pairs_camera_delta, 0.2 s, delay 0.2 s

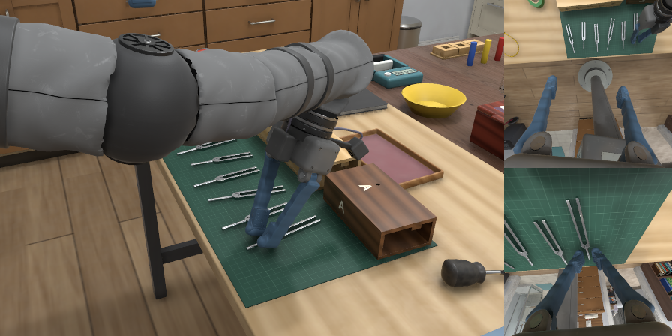R 17 93 727, -37 89 27, 52 43 -74, 16. L -158 -259 731, 1 86 51, 17 50 -85, 124. Camera 1275, -1 -86 -51

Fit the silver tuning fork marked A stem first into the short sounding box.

R: position x=+0 y=+3 z=+2 rotation rx=+0.0 ry=+0.0 rz=-0.1
